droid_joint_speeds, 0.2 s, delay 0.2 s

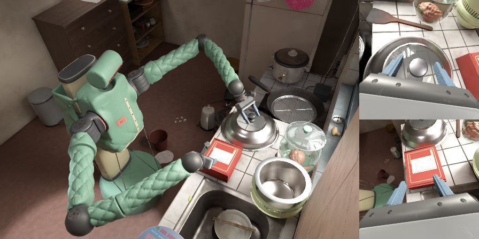R joints 100 50 -88 109 -57 57 -37, 736 -73 406, 1 71 -71, 100 1 3, 70. L joints 110 68 -108 115 -107 48 35, 819 354 330, 66 -24 -71, -34 -94 0, 79. Torso joints 463. Base. Camera 1093 -804 1537, -39 57 -72, 86 50 -7

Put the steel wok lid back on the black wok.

[0.00, 0.01, 0.00, 0.00, 0.00, 0.00, 0.00, 0.37, 0.00, 0.00, 0.00, 0.00, 0.00, 0.01, 0.00, 0.70, 0.000, 0.000, 0.000, -0.01]
